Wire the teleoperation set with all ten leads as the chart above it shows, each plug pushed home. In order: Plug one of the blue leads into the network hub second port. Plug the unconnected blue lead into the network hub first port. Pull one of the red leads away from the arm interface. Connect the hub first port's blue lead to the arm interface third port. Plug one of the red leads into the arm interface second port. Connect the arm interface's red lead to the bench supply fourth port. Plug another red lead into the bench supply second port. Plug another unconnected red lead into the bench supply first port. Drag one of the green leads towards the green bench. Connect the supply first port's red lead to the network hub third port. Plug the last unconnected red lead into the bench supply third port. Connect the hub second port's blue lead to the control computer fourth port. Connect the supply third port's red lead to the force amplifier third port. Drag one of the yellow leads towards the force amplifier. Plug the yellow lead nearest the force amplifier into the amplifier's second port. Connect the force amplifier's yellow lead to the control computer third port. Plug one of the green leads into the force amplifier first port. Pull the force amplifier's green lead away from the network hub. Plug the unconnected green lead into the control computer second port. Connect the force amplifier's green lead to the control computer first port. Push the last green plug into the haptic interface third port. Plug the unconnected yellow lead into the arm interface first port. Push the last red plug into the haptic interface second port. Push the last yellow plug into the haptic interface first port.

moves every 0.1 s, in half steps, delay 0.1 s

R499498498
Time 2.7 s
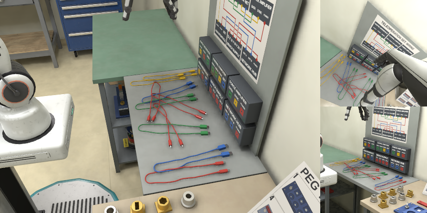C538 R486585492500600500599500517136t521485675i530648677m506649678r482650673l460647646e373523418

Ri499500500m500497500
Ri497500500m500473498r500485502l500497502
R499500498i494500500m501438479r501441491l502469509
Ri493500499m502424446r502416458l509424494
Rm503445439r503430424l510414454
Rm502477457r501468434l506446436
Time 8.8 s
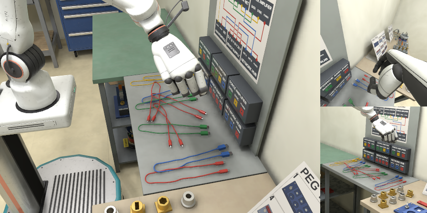C538 R525621426537592514535500406006t524546655i525587657m509561605r486557594l470555585e390532467

R498544501e500540500
R498538501e500540500
R498534501e498540501
R497536499e500540500
R497536499e500540500
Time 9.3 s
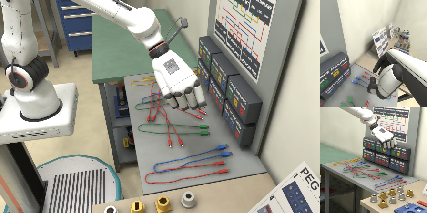C538 R525635426537592514535500406006t524546655i525587657m509561605r486557594l470555585e390543467

R500540500e500540500
R500540500e500540500
R498538501e500540500
R497538499e498540501
R498540501e500542500
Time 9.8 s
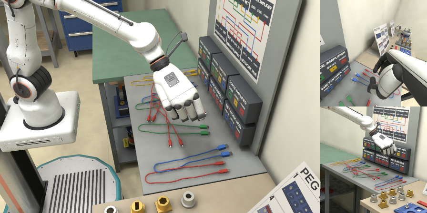C538 R525647426537592514535500406006t524546655i525587657m509561605r486557594l470555585e390554467

R498540501e500542500
R498538501e498540501
R497536499e498540501
R497540499e500540500
R498540501e500540500
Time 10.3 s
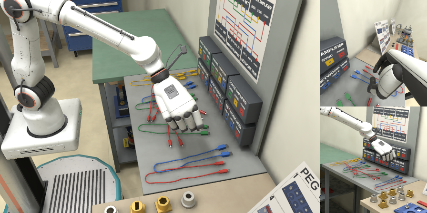C538 R525658426537592514535500406006t524546655i525587657m509561605r486557594l470555585e390566467

R500538500e500540500
R500536500e500540500
R498532501e498538501
R498524501e494536502
R498512501e496524502
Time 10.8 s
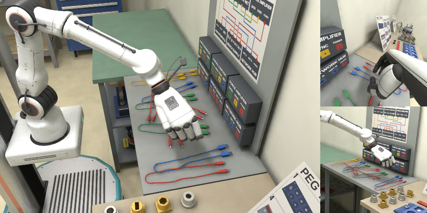C538 R525669426537592514535500406006t524546655i525587657m509561605r486557594l470555585e390577467

hold
hold
hold
hold
hold
R513506499499484498500t500496500i499504500
